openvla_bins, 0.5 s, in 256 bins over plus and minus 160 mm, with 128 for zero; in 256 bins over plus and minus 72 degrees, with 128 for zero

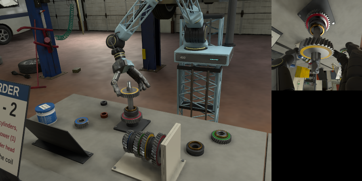R -33 -4 1240, 28 95 -13, 90 -22 37, 99, tips 0 -64 176, 30 97 176, 0 58 178, -30 97 176. Base. Camera 1628, -7 -92 -40

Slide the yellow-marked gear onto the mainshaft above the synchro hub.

131 178 150 128 128 128 142 128 128 128 128 128 128 128 128 128 128 128 128 128 128 128
